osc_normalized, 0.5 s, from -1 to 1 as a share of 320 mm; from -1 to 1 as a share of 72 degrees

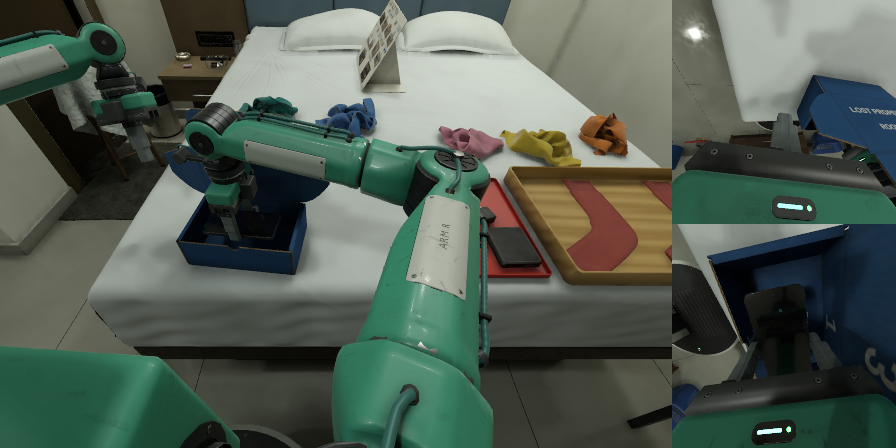R 549 -15 792, 1 0 -100, 100 -5 1, 72. L 649 204 874, -34 -19 -92, 2 -98 20, 0. Base. Camera 99 -236 1262, 70 3 -72, 6 -100 2

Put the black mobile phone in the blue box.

[0.001, 0.000, -0.204, 0.000, 0.000, 0.000, -0.13, 0.000, 0.000, 0.000, 0.000, 0.000, 0.000, 1.00, 0.000, 0.000, 0.000]
